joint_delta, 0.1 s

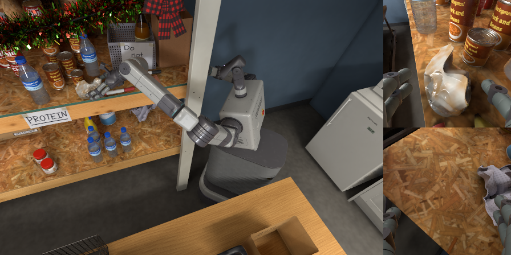R joints 81 38 -49 113 -105 82 -120, 572 -14 843, 24 51 -83, 96 -3 26, 126, tips 0 -75 146, 12 74 147, -12 74 147. L joints 8 136 32 71 -80 63 -56, 748 480 1252, 77 34 -54, 41 -91 0, 98, tips 0 58 146, 12 -57 147, -12 -57 147. Torso joints 79. Camera 104 1048 1937, 19 -62 -76, -91 -39 10

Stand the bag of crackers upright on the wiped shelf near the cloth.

R500501500501500500500500t500500500i500500500m500500500 L477503500482503484494499t500500500i500501500m500501500
